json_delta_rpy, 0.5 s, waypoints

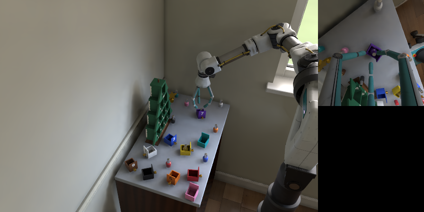R 471 -500 857, 0 2 -100, -50 87 1, 40, tips 0 -26 199, 23 13 199, -23 13 200. Base. Camera 210 758 1912, 29 -71 -64, -93 -37 -1

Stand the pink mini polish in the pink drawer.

{"arm": {"position": {"x": 90.5, "y": -53.8, "z": 13.4}, "rotation": {"roll": -0.9, "pitch": -0.1, "yaw": 1.0}, "thumb": {"thumb_x": 0.0, "thumb_y": -0.4, "thumb_z": 0.0}, "index": {"index_x": 0.6, "index_y": 0.5, "index_z": -0.1}, "middle": {"middle_x": -0.7, "middle_y": 0.3, "middle_z": 0.0}}, "base": {"forward": -0.1, "left": 0.2, "turn_left": 0.0}}
